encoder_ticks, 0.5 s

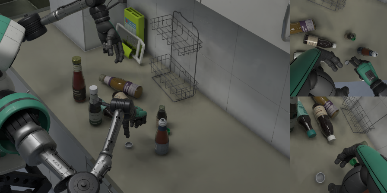R joints 27 73 -13 128 75 -68 8, 450 -243 90, 0 0 -100, 84 54 0, 45, tips 15 17 124, 24 77 125, 6 77 125, -10 40 66, -21 39 59. L joints 101 19 -60 79 102 -92 107, 492 -81 314, -44 -78 -45, -58 -14 80, 44, tips 15 -17 124, 24 -76 125, 6 -76 125, -10 -40 67, -21 -39 60. Torso joints 220. Camera -303 -1362 1287, 47 64 -61, 81 -58 1
2352,2878,1903,3501,2900,1277,2145,45,15,17,124,24,77,125,6,77,125,-10,40,66,-21,39,59,3200,2268,1367,2949,3210,1001,3268,44,15,-17,124,24,-76,125,6,-76,125,-10,-40,67,-21,-39,60,220

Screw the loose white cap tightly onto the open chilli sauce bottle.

2311,2886,1902,3510,2875,1312,2152,43,15,22,124,24,74,125,6,76,124,-10,40,66,-21,39,59,3200,2268,1366,2949,3209,1001,3267,44,15,-17,124,24,-76,125,6,-76,125,-10,-40,67,-20,-39,59,220
